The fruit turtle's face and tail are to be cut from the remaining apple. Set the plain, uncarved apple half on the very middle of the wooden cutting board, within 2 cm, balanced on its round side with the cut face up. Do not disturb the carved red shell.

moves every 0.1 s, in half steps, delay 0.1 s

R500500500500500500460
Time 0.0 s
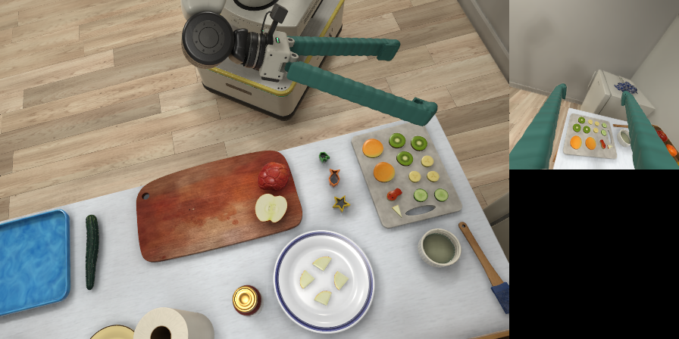C566 R563667366593537498510471405190e469566480

R494500497500504502460
R485504492500512504460
R469506485502520504500
R456512475503528506460
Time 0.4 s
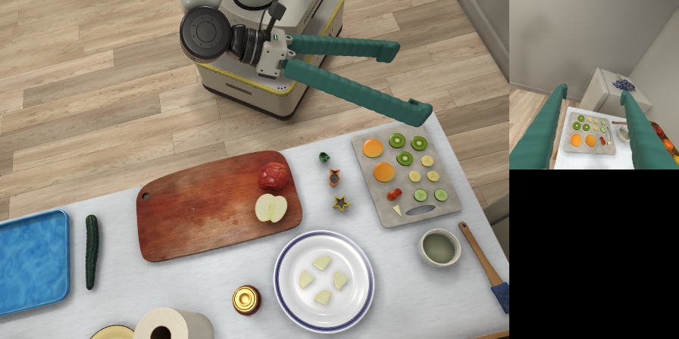C566 R561668365592538494505471404180e468565483

R443516470505534507460
R437518469505536507460
R431524464507538507460
R429524464509538507462
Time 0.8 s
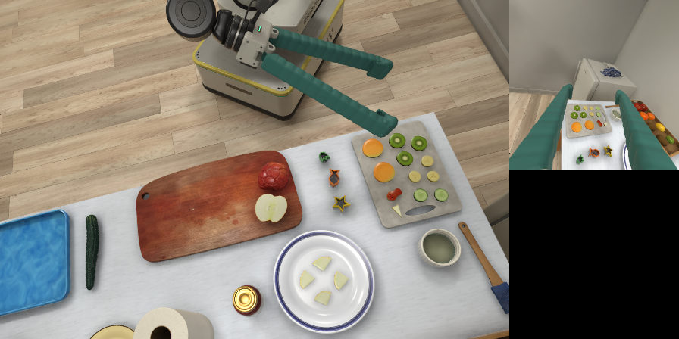C566 R549671358587541474483475405145e466560493

R427526464510538505500
R427530464510536505500
R426532462510536505500
R424534462512536505500
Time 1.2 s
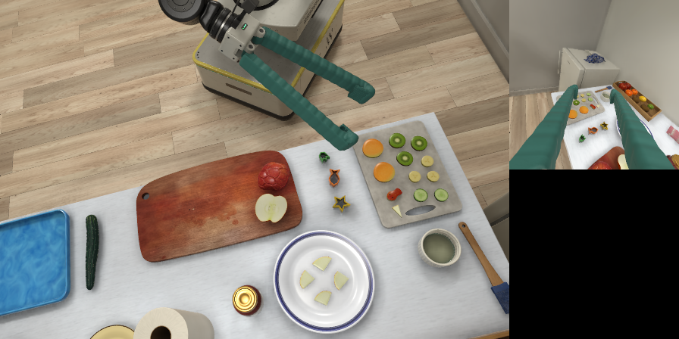C566 R534677350577545455459481411111e464557502

R424538462512538503500
R424540462512538503500
R424540462512536503500
R422542459512536503500
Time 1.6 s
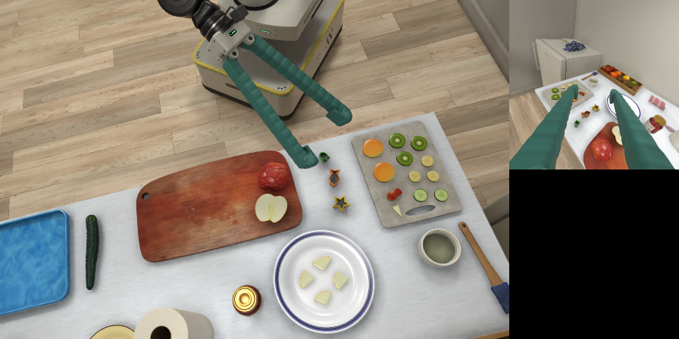C566 R517685342564550441438488423111e464555506

R422546459512536501500
R424548460512536501500
R426552458512536501500
R426554456512536501500
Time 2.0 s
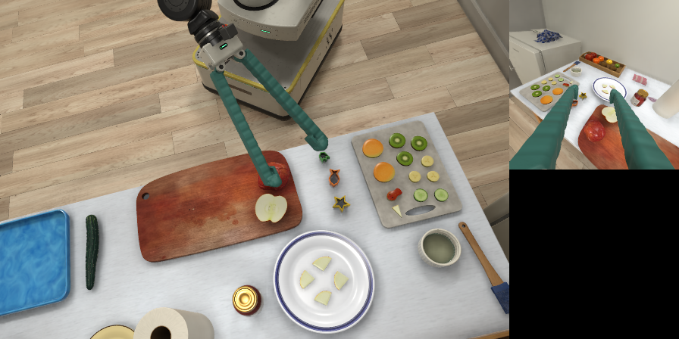C566 R501695333548555432421494439111e463556504

R432554456512532501500
R440552457510530501500
R456544463508524501500
R469536472506518501500
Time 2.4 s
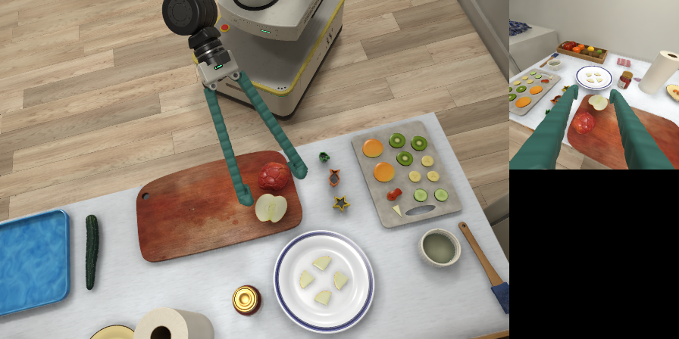C566 R487707324534560428410499457111e463558498

R482522482504512500500
R493508491
hold
hold
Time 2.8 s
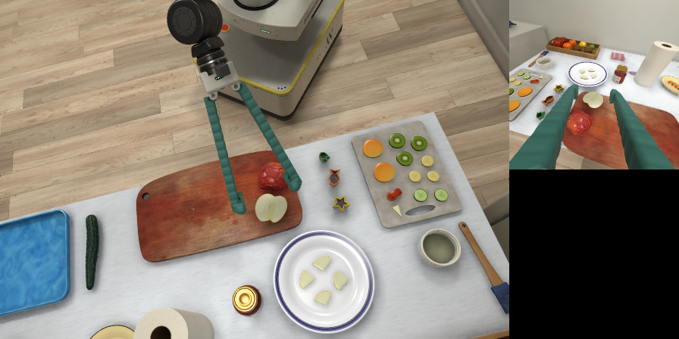C566 R484711321529562427407500463111e464560494

hold
hold
R502518496500502500493
R505538492
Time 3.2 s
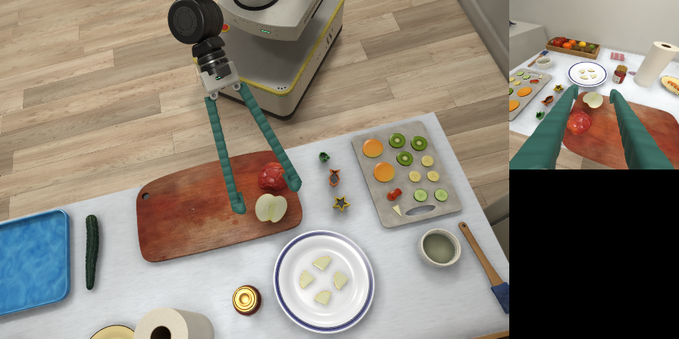C566 R484711321528562427407500464111e464560494

R505550487
R505548487
R505540488
R503528492
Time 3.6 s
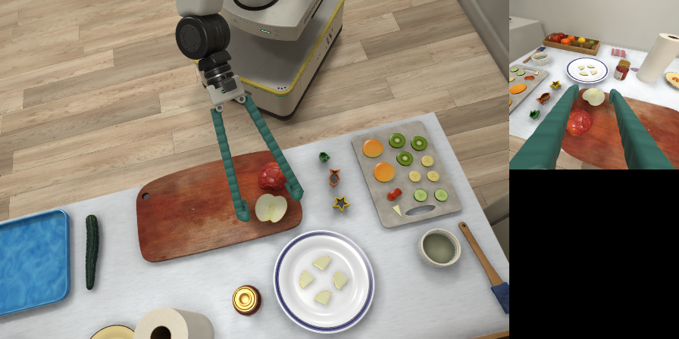C566 R485721318528562427407500464105e464563487

R500514496
R500504500
hold
hold
hold
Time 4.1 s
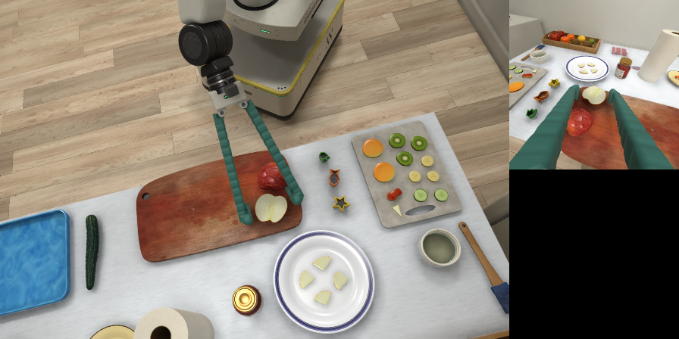C566 R485723318528562427407500464104e464565483

R500498500500500500474
hold
hold
hold
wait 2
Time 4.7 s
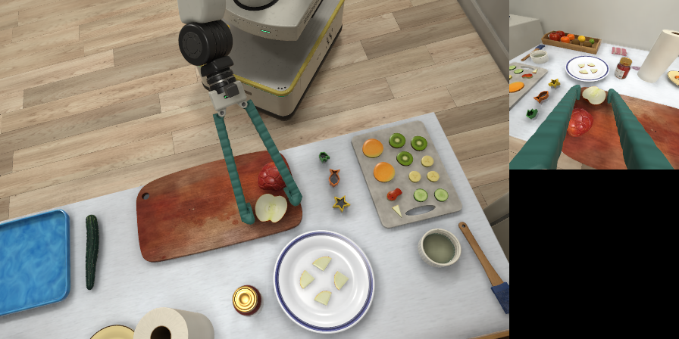C566 R485723318528562427407500464091e464565484

hold
hold
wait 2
R498494500
R496482502
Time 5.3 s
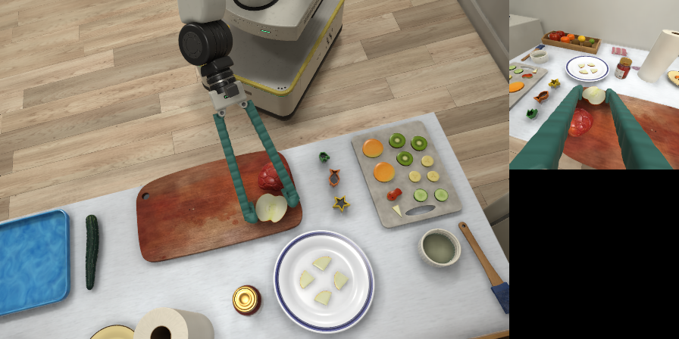C566 R485723318528562427407500464080e464565484

R488468503
R475458505500502500500
R467462508
R465472508500502500500
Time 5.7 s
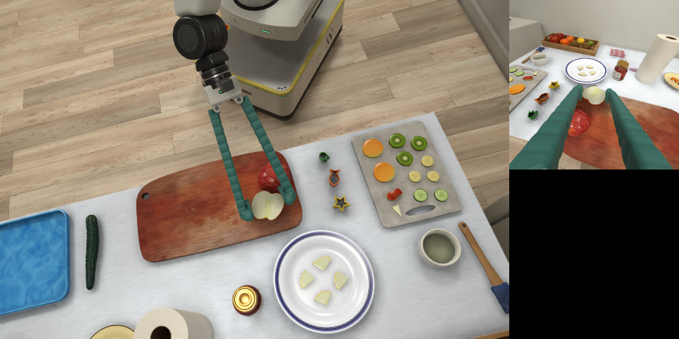C566 R483718318528562427406500465080e463563488

R471484505502502502500
R486492502
R498496500500502500500
hold
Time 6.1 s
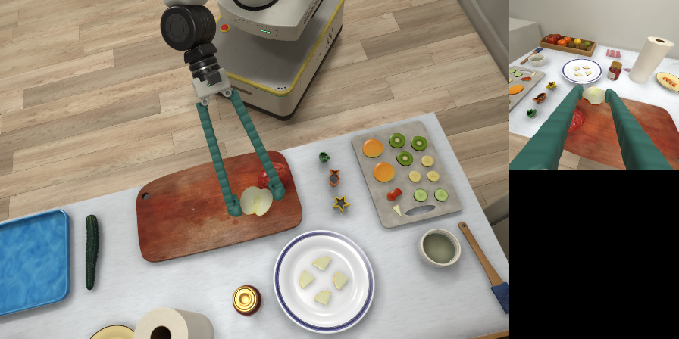C566 R477714319526563427406500466080e462561491

hold
R477500506
R450500513498502502500
R426500518
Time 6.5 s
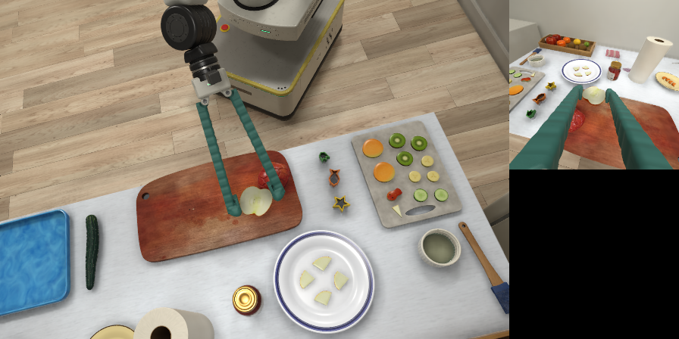C566 R476714319526563427406500466080e461561491

R411506519498504500500
R405516520
R411524521500504502500
R434532515
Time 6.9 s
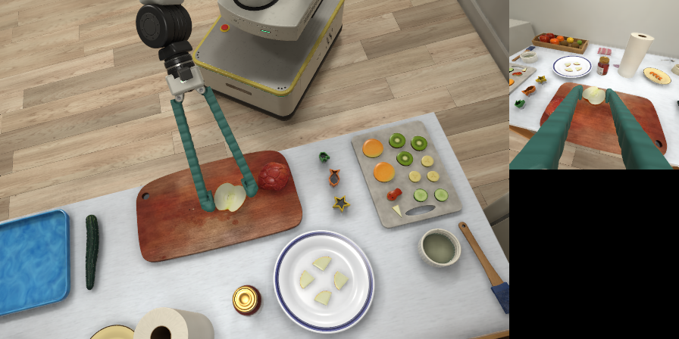C566 R458715323525562425405500468080e454561492

R459538508502502500500
R479532504
R494520501
R500508502502500502500
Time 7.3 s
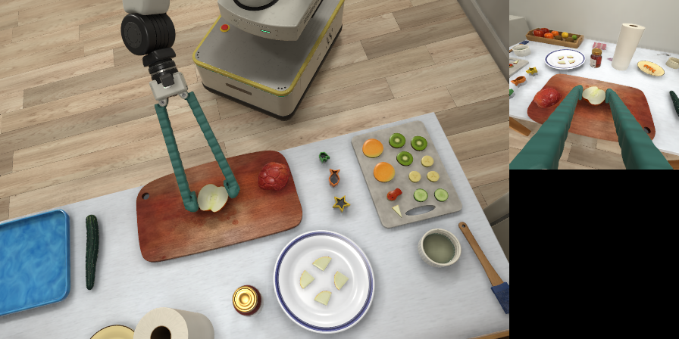C566 R448722325525562425405500469080e448564489

hold
hold
hold
R500502500500500498540
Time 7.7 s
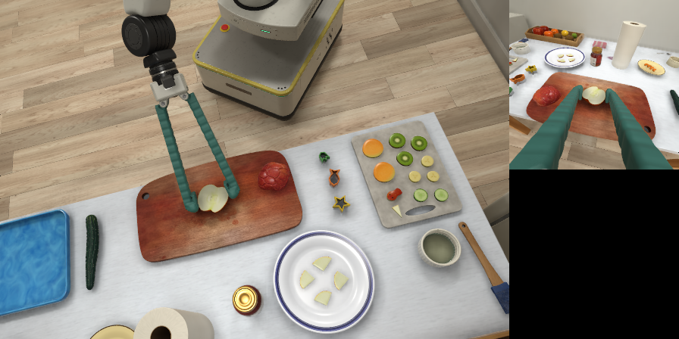C566 R448723325524563426405499469080e448564489

R500502500500500498540
R500502500500500500540
R500502500500500502540
R500500500500500500539
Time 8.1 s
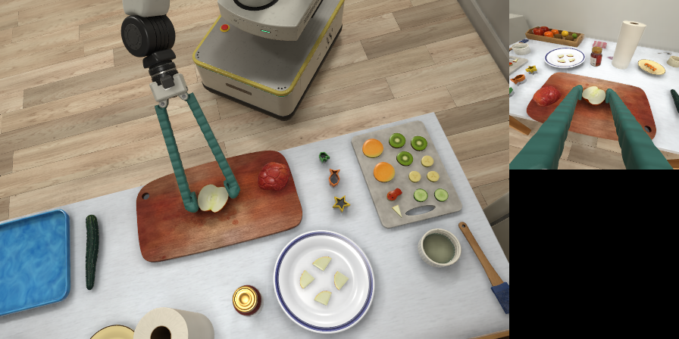C566 R448724326525562426405500469084e448564488

R500496500
R497484506
R497466512
R491446523
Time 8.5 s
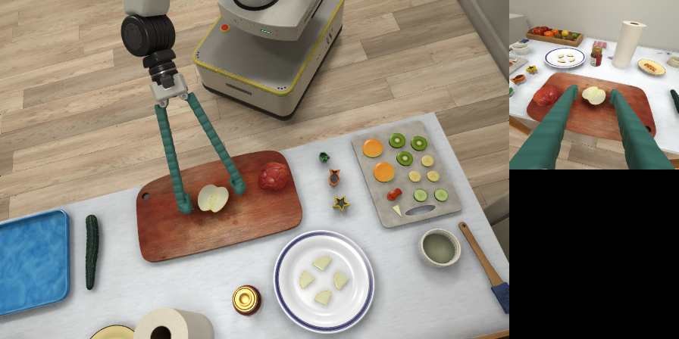C566 R448722326525562426405500469119e448564489

R489436531498498498500
R486426541
R487428545500500500500
R487424549
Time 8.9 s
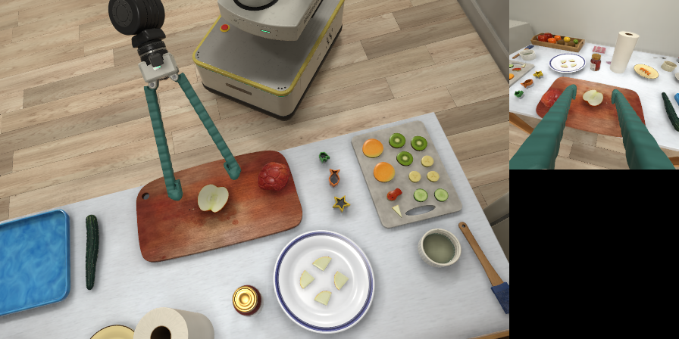C566 R446710332526561425405501468123e449558501

R483430548
R485442543502500500500
R488456535
R494476519502500502500
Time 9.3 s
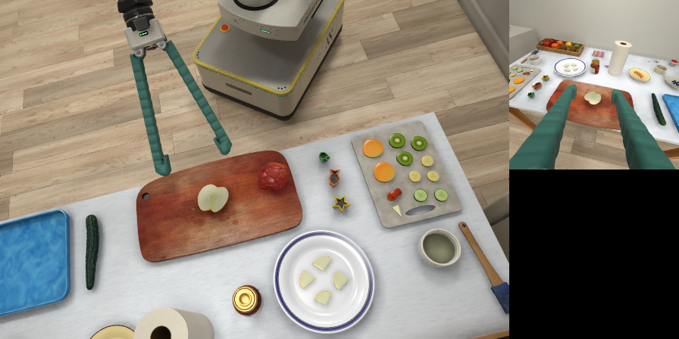C566 R443695342525562425405500469123e453553517

hold
hold
hold
hold
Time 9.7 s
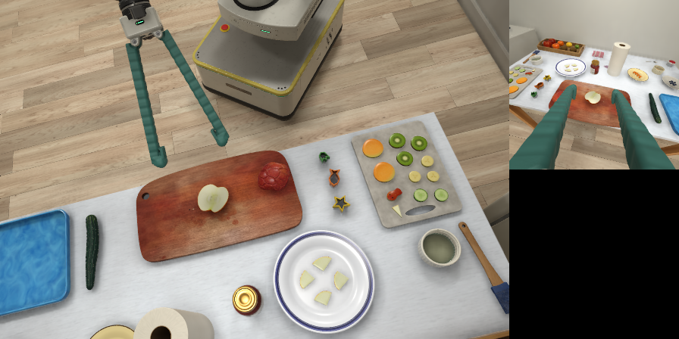C566 R442692344524562426405499469123e454551520

hold
hold
hold
hold
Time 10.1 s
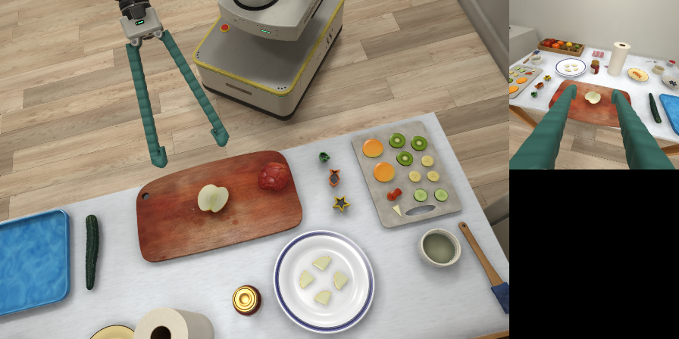C566 R442692344524562426405499469123e454551520

hold
hold
hold
hold
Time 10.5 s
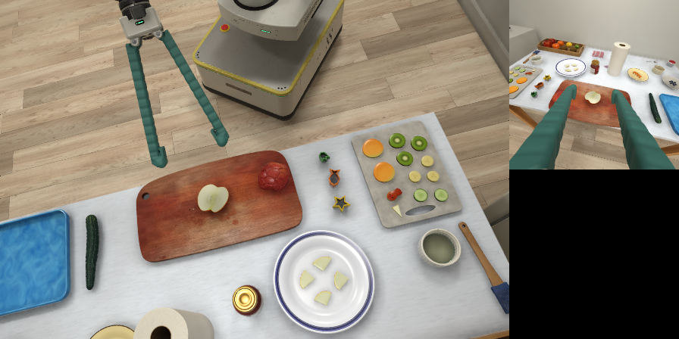C566 R442692344524562426405499469123e454551520

done
